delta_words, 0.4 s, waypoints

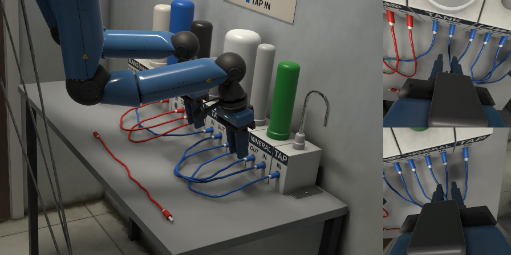R 169 583 1291, 22 97 14, 52 0 -85, 22. L 64 583 1461, 22 97 13, 52 0 -85, 22. Base. Camera 684, 3 38 92, 100 -9 0

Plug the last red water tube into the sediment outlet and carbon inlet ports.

R left 1 up 1 away 1 tipaway 0 L left 1 away 1 tipaway 0 close 1 B464552500
